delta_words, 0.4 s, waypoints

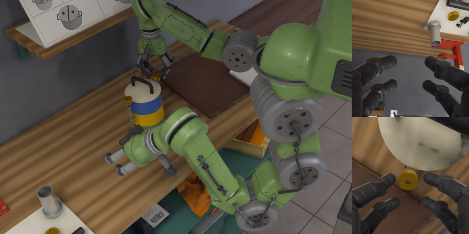R -115 810 1133, 2 100 7, -98 0 22, 35, tips 18 -26 147, 18 25 147, -18 22 146, -18 -23 146. L -176 721 676, -63 67 41, -54 0 -84, 35, tips 18 26 147, 18 -26 146, -18 -26 146, -18 26 146. Base. Camera 997, -4 67 74, 100 6 0

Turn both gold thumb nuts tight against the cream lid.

R left 10 up 10 near 3 ccw 36 open 1t500500500i500501500m500502501r500498501 L left 4 down 8 away 53 tipnear 7 cw 8 tipright 3 open 1t500501500i500500501m500500501r500500501 B500500500
